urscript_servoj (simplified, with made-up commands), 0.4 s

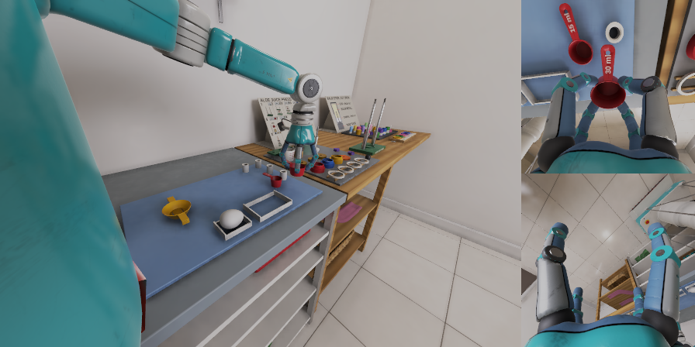R joints 87 87 -62 105 -71 103 130, 412 -389 347, -1 0 -100, 1 100 0, 126, tips 0 -73 123, 72 0 123, 0 72 123, -72 0 123. L joints 76 61 -87 75 -84 70 67, 541 375 86, 0 0 -100, 79 61 1, 41, tips 0 27 123, 27 0 123, 0 -27 123, -27 0 123. Torso joints 426. Base. Head 50 25. Camera 137 70 291, 58 69 -42, 76 -64 0
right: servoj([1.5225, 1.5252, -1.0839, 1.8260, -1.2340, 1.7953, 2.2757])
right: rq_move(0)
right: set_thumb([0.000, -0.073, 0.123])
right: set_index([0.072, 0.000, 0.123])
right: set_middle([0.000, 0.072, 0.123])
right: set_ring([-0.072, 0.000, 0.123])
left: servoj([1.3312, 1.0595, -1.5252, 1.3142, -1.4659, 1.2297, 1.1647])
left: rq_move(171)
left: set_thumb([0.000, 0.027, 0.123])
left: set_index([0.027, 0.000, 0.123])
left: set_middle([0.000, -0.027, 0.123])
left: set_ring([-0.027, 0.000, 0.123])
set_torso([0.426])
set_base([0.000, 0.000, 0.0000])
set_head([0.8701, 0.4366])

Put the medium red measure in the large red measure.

right: servoj([1.5173, 1.5263, -1.0863, 1.8297, -1.2366, 1.7885, 2.2753])
left: servoj([1.2895, 1.4089, -1.5321, 1.6345, -1.4540, 1.1942, 0.8017])
left: rq_move(202)
left: set_thumb([0.000, 0.020, 0.120])
left: set_index([0.015, 0.000, 0.118])
left: set_middle([0.000, -0.015, 0.118])
left: set_ring([-0.014, 0.000, 0.118])
set_torso([0.429])
set_base([0.000, 0.000, -0.0003])
